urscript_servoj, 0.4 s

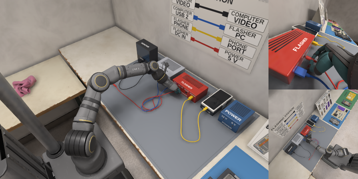R joints 134 -64 126 66 3 55 120, 643 40 29, 46 -4 -89, -6 -100 1, 1, tips 16 29 90, 16 46 91, 6 38 53. Torso joints 491. Base. Camera 82 -457 796, 35 62 -70, 81 -58 -11
servoj([2.3406, -1.1094, 2.1921, 1.1540, 0.0471, 0.9565, 2.0880])
rq_move(252)
set_thumb([0.016, 0.029, 0.090])
set_index([0.016, 0.046, 0.091])
set_middle([0.006, 0.038, 0.053])
set_torso([0.491])
set_base([0.000, 0.000, 0.0000])

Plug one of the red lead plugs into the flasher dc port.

servoj([2.3800, -1.1399, 2.2013, 1.0779, 0.0564, 0.9855, 2.0838])
rq_move(255)
set_thumb([0.019, 0.045, 0.081])
set_index([0.020, 0.031, 0.080])
